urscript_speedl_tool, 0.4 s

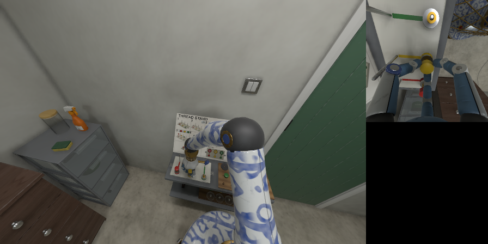R 44 725 384, 0 100 -1, -61 -1 -79, 26, tips 0 -22 147, 20 11 147, -15 10 148. Base. Camera 785, 0 65 76, 100 0 0

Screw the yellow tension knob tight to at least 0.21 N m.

speedl(in_tool([0.001, -0.003, 0.000, 0.01, 0.01, 1.96]), a=5)
rq_move(244)
set_thumb([0.000, 0.052, -0.027])
set_index([-0.061, -0.038, -0.037])
set_middle([0.053, -0.033, -0.039])
set_base([0.000, 0.000, 0.000])
